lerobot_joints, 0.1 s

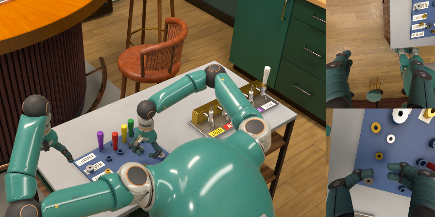R joints 115 39 -87 110 -87 78 -121, 404 6 59, 1 0 -100, 82 58 1, 27, tips 0 -23 129, 12 21 131, -12 21 131. L joints 133 124 -75 123 -58 116 -56, 276 421 307, -1 -1 -100, 0 -100 1, 126, tips 0 75 145, 12 -74 147, -12 -74 147. Torso joints 415. Base. Camera -745 634 1335, 67 -41 -62, -50 -87 4
{"right_j1.pos": 114.8, "right_j2.pos": 39.4, "right_j3.pos": -86.7, "right_j4.pos": 109.8, "right_j5.pos": -87.4, "right_j6.pos": 77.5, "right_j7.pos": -120.8, "right_grip.pos": 21, "right_thumb_x.pos": 0.0, "right_thumb_y.pos": -22.6, "right_thumb_z.pos": 129.1, "right_index_x.pos": 11.5, "right_index_y.pos": 21.3, "right_index_z.pos": 130.6, "right_middle_x.pos": -11.5, "right_middle_y.pos": 21.2, "right_middle_z.pos": 130.9, "left_j1.pos": 133.3, "left_j2.pos": 124.3, "left_j3.pos": -74.8, "left_j4.pos": 122.6, "left_j5.pos": -58.0, "left_j6.pos": 115.5, "left_j7.pos": -56.0, "left_grip.pos": 100, "left_thumb_x.pos": 0.0, "left_thumb_y.pos": 75.1, "left_thumb_z.pos": 145.4, "left_index_x.pos": 11.5, "left_index_y.pos": -74.1, "left_index_z.pos": 146.5, "left_middle_x.pos": -11.5, "left_middle_y.pos": -74.1, "left_middle_z.pos": 146.5, "t1.pos": 414.5, "forward.pos": 0.0, "left.pos": 0.0, "turn_left.pos": 0.0}

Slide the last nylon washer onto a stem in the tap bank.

{"right_j1.pos": 114.9, "right_j2.pos": 31.7, "right_j3.pos": -86.7, "right_j4.pos": 104.5, "right_j5.pos": -88.4, "right_j6.pos": 77.6, "right_j7.pos": -122.7, "right_grip.pos": 21, "right_thumb_x.pos": 0.0, "right_thumb_y.pos": -22.6, "right_thumb_z.pos": 129.1, "right_index_x.pos": 11.5, "right_index_y.pos": 21.4, "right_index_z.pos": 130.5, "right_middle_x.pos": -11.5, "right_middle_y.pos": 21.7, "right_middle_z.pos": 130.8, "left_j1.pos": 133.3, "left_j2.pos": 124.3, "left_j3.pos": -74.8, "left_j4.pos": 122.6, "left_j5.pos": -58.0, "left_j6.pos": 115.4, "left_j7.pos": -56.0, "left_grip.pos": 100, "left_thumb_x.pos": 0.0, "left_thumb_y.pos": 75.1, "left_thumb_z.pos": 145.4, "left_index_x.pos": 11.5, "left_index_y.pos": -74.1, "left_index_z.pos": 146.5, "left_middle_x.pos": -11.5, "left_middle_y.pos": -74.1, "left_middle_z.pos": 146.5, "t1.pos": 414.6, "forward.pos": -0.1, "left.pos": 0.0, "turn_left.pos": 0.0}
